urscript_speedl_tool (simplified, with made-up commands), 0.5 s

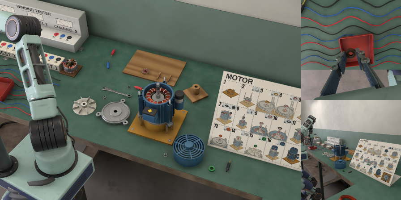R -717 1283 1363, 1 100 1, 99 0 -13, 30. Camera 1358, -2 73 69, 100 2 0

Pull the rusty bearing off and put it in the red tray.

speedl(in_tool([-0.022, 0.035, 0.024, 0.00, 0.00, 0.00]), a=5)
rq_move(218)
